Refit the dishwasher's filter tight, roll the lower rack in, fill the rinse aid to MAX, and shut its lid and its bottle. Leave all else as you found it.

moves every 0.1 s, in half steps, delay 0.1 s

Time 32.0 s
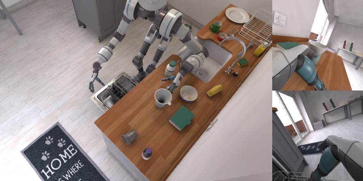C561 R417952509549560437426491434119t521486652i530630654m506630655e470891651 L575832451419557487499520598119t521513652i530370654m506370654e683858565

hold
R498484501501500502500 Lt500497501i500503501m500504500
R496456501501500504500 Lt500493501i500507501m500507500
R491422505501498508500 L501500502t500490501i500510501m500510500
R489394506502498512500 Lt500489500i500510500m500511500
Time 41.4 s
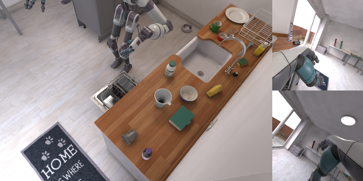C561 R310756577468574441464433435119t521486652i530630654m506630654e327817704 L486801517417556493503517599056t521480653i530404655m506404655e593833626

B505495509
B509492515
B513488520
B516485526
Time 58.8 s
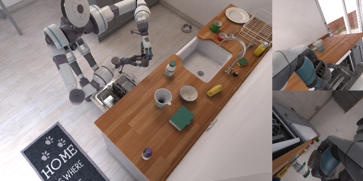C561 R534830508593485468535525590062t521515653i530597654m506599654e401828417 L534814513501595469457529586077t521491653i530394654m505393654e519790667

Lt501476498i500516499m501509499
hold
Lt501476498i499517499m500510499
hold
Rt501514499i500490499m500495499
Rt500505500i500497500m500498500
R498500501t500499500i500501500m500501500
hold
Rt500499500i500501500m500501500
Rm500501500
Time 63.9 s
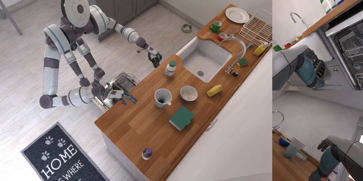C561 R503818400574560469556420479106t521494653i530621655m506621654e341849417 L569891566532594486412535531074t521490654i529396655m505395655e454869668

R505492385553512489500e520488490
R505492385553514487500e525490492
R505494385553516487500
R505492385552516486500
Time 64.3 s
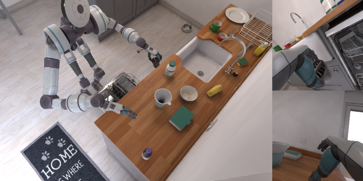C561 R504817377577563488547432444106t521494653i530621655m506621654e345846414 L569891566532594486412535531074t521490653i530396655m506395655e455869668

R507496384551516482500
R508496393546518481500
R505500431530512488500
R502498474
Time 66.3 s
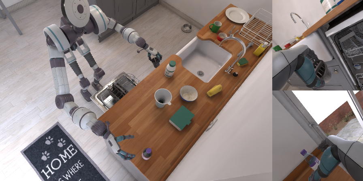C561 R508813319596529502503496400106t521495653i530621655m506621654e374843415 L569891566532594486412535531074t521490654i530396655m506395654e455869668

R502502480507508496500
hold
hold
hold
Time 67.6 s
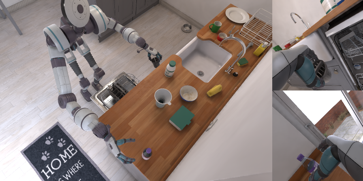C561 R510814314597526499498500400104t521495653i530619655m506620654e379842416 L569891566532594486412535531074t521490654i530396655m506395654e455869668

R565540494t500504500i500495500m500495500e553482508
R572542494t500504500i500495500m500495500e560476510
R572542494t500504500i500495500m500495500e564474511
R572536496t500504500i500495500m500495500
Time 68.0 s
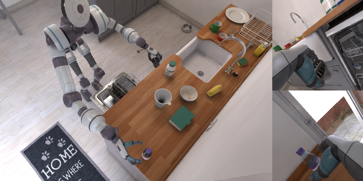C561 R524822313597526499499501400092t521501654i530613655m506613654e389838417 L569891566532594486412535531074t521490654i530396655m506395654e455869668

R570528497t500504500i500495500m500495500
R564514496t500503500i500495500m500495500
R558506498t500503500i500495500m500495500 Lt503476498
R548500499t500503500i500495500m500495500
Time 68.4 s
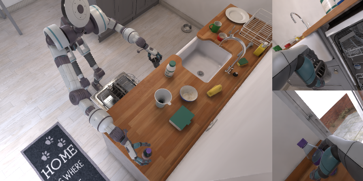C561 R537827313597526499499500400081t521505654i530606655m506607654e403830419 L569891566532594486412535531074t521490654i530396655m506395654e455869668

R537500499t500504500i500495500m500495500
R520500498t500504500i500495500m500495500
Rt500504500i500495500m500495500
Rt500504500i500495500m500495500
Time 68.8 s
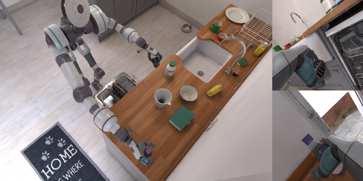C561 R544827313597526499499500400071t521509653i530600655m506601654e412823421 L569891566532594486412535531074t523490654i530396655m506395654e455869668

Rt500504500i500495500m500495500
Rt500504500i500495500m500495500
Rt500504500i500495500m500495500 Lt500475498
Rt500505500i500495500m500495500
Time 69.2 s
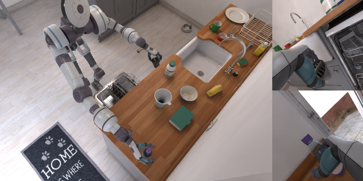C561 R544827312597526499498500400060t521514653i530594655m506595654e412823421 L569891566532594486412535531074t523490654i530396655m506395654e455869668

Rt500505500i500495500m500495500
Rt500505500i500495500m500495500
Rt500505500i500495500m500495500
Rt500505500i500495500m500495500
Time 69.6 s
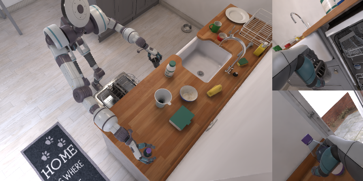C561 R544827312597526499498500400048t521520653i530587655m506588654e412822421 L569891566532594486412535531074t522490654i530396655m506395654e455869668

Rt500505500i500499500m500495500
Rt500506500i500501500m500495500
Rt500506500m500495500
Rt500506500m499495500
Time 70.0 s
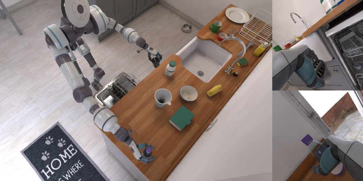C561 R544827312597526499498501400037t522526654i530586655m506582655e412822421 L569891566532594486412535531074t522490654i530396655m506395654e455869668

Rt500506500m499495500
Rt500506500m500495500
Rt500506500m500495500
Rt500501500m500495500
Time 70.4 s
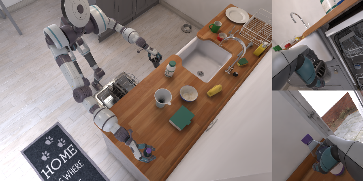C561 R544827312597526499498501400028t522533654i530587655m506576655e412822421 L569891566532594486412535531074t522490654i530396655m506395654e455869668

Rm500495500
Rm500495500
Rt500502500i500499500m500499500
Rt502522494i500487497m501495497
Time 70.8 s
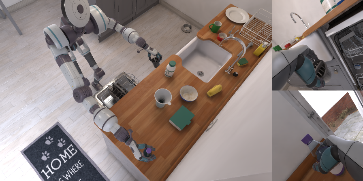C561 R544827312597526498498500400026t522533654i530587655m506571655e412822421 L569891566532594486412535531074t522490654i530396655m506395654e455869668

Rt504541484i500475492m501489493
Rt506550475i500468487m501483491
Rt505543479i499473490m501484492
Rt505539482i499478493
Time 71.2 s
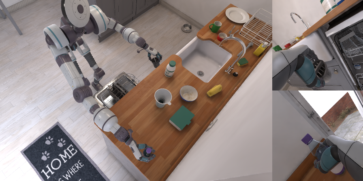C561 R544827312597526499498501400005t522545649i531574650m506567652e412823421 L569891566532594486412535531074t522490654i530396655m506395654e455869668

Rt506539482i499482495
Rt507541480
hold
R500500500498500501500
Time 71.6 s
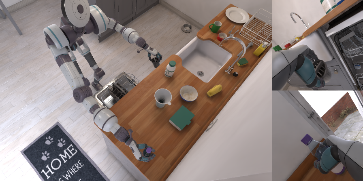C561 R544827312597526499498501400007t521543650i531574650m508566651e412823421 L569891566532594486412535531074t522490654i530396655m506395654e455869668

hold
hold
R496476499
R487454500
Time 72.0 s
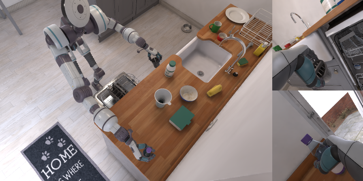C561 R544827312597526498498500400007t521542650i531574650m508565651e412823421 L569891566532594486412535531074t522490654i530396655m506395654e455869668

R465452503
R438472509501500502500
R408486515t509543480m499489495e405574484
R388484517501500502500e386576484
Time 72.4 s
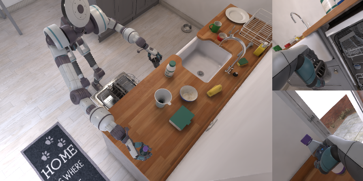C561 R535820313596526498497501400007t520542650i531574650m508565651e405829420 L569891566532594486412535531074t522490654i530396655m506395654e455869668

R376486520501502502500e381572490
R376488525501502502500e385564495
R376488527503504503500e389556500
R376492527503506503500e392550503
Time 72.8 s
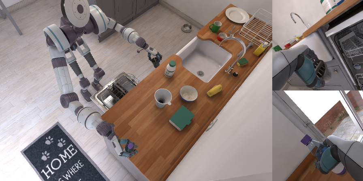C561 R510818318596527495494501400007t520542650i531574650m506565651e382844418 L569891566532594486412535531074t522490654i530396655m506395654e455869668

R377496529503508503500e394546511
R378502531501510504500t510543479i498481494e398542516
R378506532502514506500e402542523
R381512536502516506500e406542528
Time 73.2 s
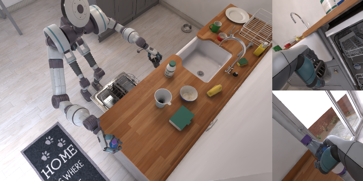C561 R485817323595530487486502401007t521542650i530574650m506565651e361855421 L569891566532594486412535531074t522490654i530396655m506395654e455869668

R382516540502518506500e413544536
R386524543502522506500e417546543
R387530547501524504500e422546550
R389534548499524504500e424548558
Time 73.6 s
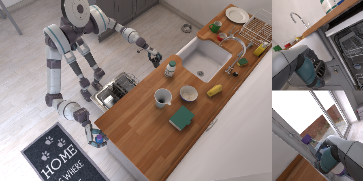C561 R460821331591533473471503404007t522542650i529574650m506564650e343864429 L569891566532594486412535531074t522490654i530396655m506395654e455869668

R392538551499522503500e429550567
R396544554499522503500e431550574
R399550557496522501500e434550584
R401552559496522501500e437550593
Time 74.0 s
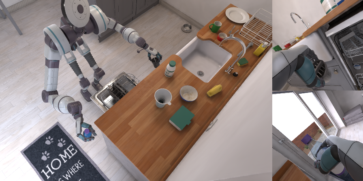C561 R437829341585533458456501410007t522542650i529574650m506564650e328875443 L569891566532594486412535531074t522490654i530396655m506395654e455869668

R406556561496520499500e442548602
R409558563497520499500e447546609
R412562566497520499500e454546620
R412564566497520499500e458542627
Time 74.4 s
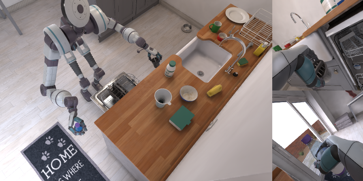C561 R418841354578530445443499418006t522542650i529574650m506564650e315885463 L569891566532594486412535531074t522490654i530396655m506395654e455869668

R414568567497518497500e463536634
R417568568499518496500e469530640
R420570572499518496500e477524644
R423568569499518498500e485516643
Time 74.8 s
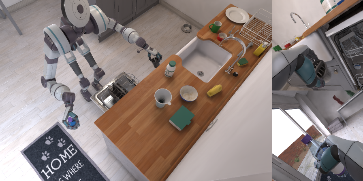C561 R400854367571527435433499426006t522542650i529574650m506564650e307892491 L569891566532594486412535531074t522490654i530396655m506395654e455869668

R437560558501514497500e491508624
R453544544501510497500e499502595
R474528525e500502552
Re502502518
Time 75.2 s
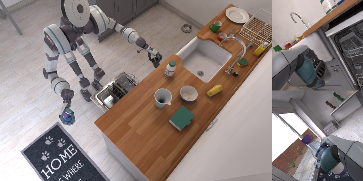C561 R388865378566526429427500432006t522542650i529574650m506564650e305894516 L569891566532594486412535531074t522490654i530396655m506395654e455869668

Lt500476498m501509499
R500500500501502502500
hold
hold
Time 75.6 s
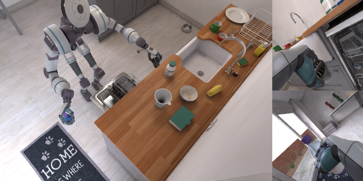C561 R387865378565526429426500433006t522542650i529574650m506564650e306895519 L569891566532594486412535531074t521490654i530396655m506395654e455869668

hold
R500504500e492500496 L500504500
R500512500e492508496 L498512501e491520490
R501522502e495518497 L499522503e486534488
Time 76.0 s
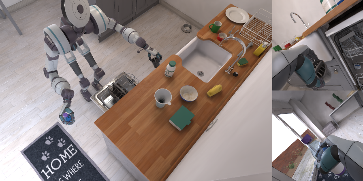C561 R387867378565526429426500433006t522542650i529574650m506564650e305895519 L569892566532594486412535531074t521490654i530396655m506395654e454871668

R501530502e496526499 L499530503e488542487
R500536500e496532499 L500538500e491544490
R498542501e499536503 L500544500e490548488
R498550501503500501500e500538506 L500552500e488552487
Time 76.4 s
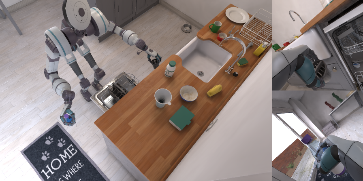C561 R387873379565526429426500433007t522542650i529574650m506564650e305900519 L569899566532594486412535531074t521490654i530396655m506395654e452877666

R500550500e502538508 L500552500e488550487
R500546500e501536504 L500546500e491546490
R500540500i500482495m501491496e498536501 L500540500e494542494
R500540500e496536501 L500540500e496542495
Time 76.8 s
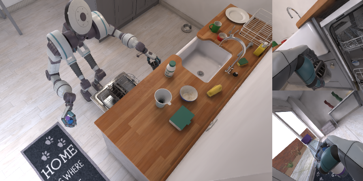C561 R387884379565527429426500433007t522542650i529574650m506564650e306908521 L569909566532594486412535531074t521490654i530396655m506395654e450887663

R500538500e497536499 L500540500e496540495
R501540502e498536501 L501542502e496542495
R501540502t509544478i499481494m500489495e497538499 L501540502e496542495
R500544500e498538501 L500544500t502476498e496544495
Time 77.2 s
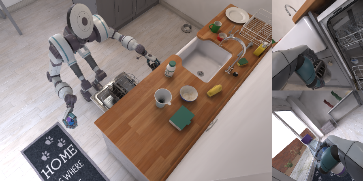C561 R387892379565527429426500433007t522542650i530575651m507565651e305915521 L569918566532594486412535531074t521490654i530396655m506395654e449896662

R500540500e497538499 L499542498e496542495
R500540500e497538499 L500542500e496542495
R500542500e498538501 L500542500e496542495
R500542500e498538501 L500544500e496542495
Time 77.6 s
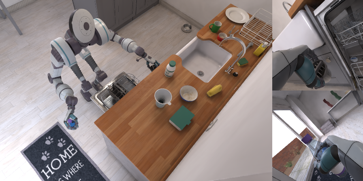C561 R387903379565527429426500433007t523543650i529575650m507564651e305925521 L569928566532594486412535531074t521490654i530396655m506395654e448907661

R500540500e497538499 L500542500e497542497
R500538500e497540497 L500540500e499542496
R500542500e497540499 L500542500e497544497
R500542500e497540499 L500542500e497544497
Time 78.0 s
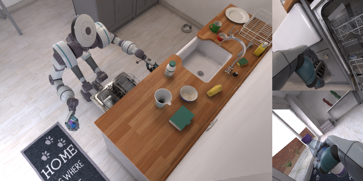C561 R387910379565527429426500433007t523543650i529575650m507564651e305931521 L569936566532594486412535531074t521490654i530396655m506395654e447913661

R500542500e497540499 L500544500e497544497
R500540500e497540497 L500542500e499544496
R500540500e495540497 L500542500e499544496
R500540500e497540497 L500540500e499544496
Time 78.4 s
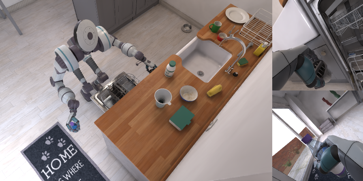C561 R387919379565527429426500433007t523543650i529575650m507564651e305940521 L569945566532594486412535531074t521490654i530396655m506395654e446922660

R500540500e497540497 L500540500e499542496
R500542500e497540499 L500542500e497542497
R500538500e497540497 L500540500e499542496
R500538500e497540499 L500540500e497544497
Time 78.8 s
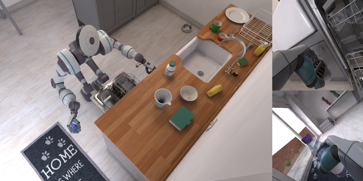C561 R387928378565527429426500433007t523543650i529575650m507564651e305948521 L569953566532594486412535531074t521490654i530396655m506395654e446931659

R500538500e497540499 L501540502e496542495
R500538500500500500500e496538499 L501540502e496542495
R500536500e495538497 L500536500e496542495
R500530500e494536494 L500530500e499540496
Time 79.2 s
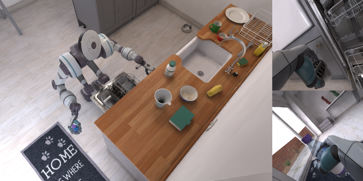C561 R387936378565527429426500433007t523543650i529575650m507564651e305957521 L569961566532594486412535531074t521490654i530396655m506395654e445940658

R500522500e493532492 L500524500e499536498
R501514502e494522494 L500516500e499526496
Re497510499 Le496516495
R498500501500500500500
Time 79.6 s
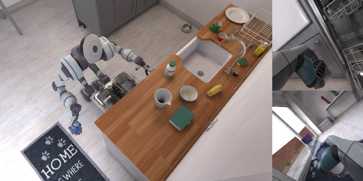C561 R387940379565526429426500433007t523543650i529575650m507564651e304963520 L569966566532594486412535531074t521490654i530396655m506395654e445947658

hold
hold
hold
L490492480502494499500
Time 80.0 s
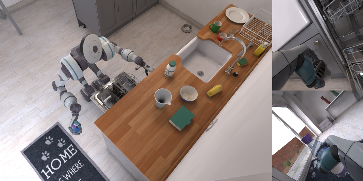C561 R387940378565526429426500433007t523543650i529575650m507564651e304963520 L569966566532594486412535531074t521490654i530396655m506395654e445948657

L477482459504486501500
R500502500 L464472434504480499500
L459470418501476497500
L458470408496476493500
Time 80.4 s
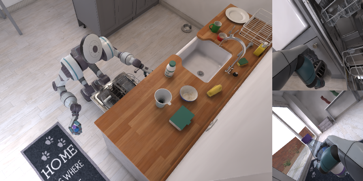C561 R387940379565526429426500433007t523543650i529575650m507564651e304964520 L564962557534594491409535523074t521490654i530396655m506395654e445956647

L461474403488478489500
L468484401481482485500e460556387
L477492402475488481500e471530434
L487502407471494476500e487508485
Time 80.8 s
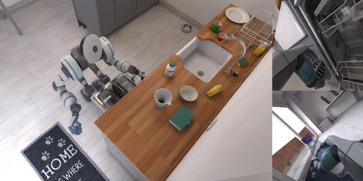C561 R387940378565526429426500433007t523543650i529575650m507564651e304964520 L557957537544589488411544505074t521490654i530396655m506395654e439971622

L495508413467502475500e495496512
L502514420465508475500e496494514
L509518424466514477500e487500500
L518522425466520479500e497500497
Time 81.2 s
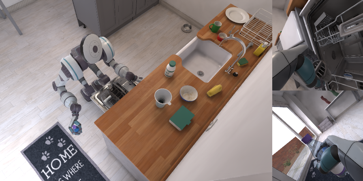C561 R387940379565526429426500433007t523543650i529575650m507564651e304964520 L557959516558573465420560494074t521490654i530396655m506395654e437972620

L524522425469526483500t503475498i498516499e508502491
L532524429472532486500e527502493
L538526429475536489500e549502497
L545528429481538493500e585496509
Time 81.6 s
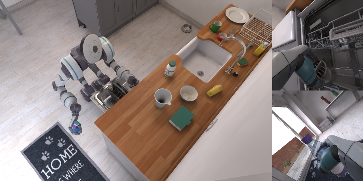C561 R387940379565526429426500433007t523543650i529575650m507564651e304964520 L562962501557560443425567496074t523490654i529396655m506395654e439973618

L550530427486542496500e615484518
L554532426494544500500e648468530
L555532428501544502500t500475498e672450531
L556534425508540506500e689434526
